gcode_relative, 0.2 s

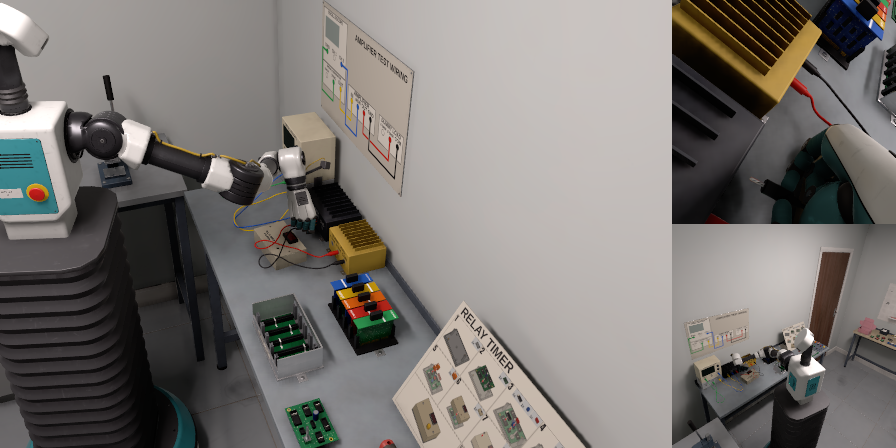R 209 -665 40, 16 5 -99, -95 -28 -17, 1, tips 17 35 106, 19 57 107, 6 45 63, -10 43 56, -22 42 51. Base. Camera -1390 -553 1207, 81 -10 -58, -11 -99 3

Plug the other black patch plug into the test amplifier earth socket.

G91 G1 X0.2 Y-3.9 Z-9.8 A0.3 B-0.3 C-0.5 S0.0
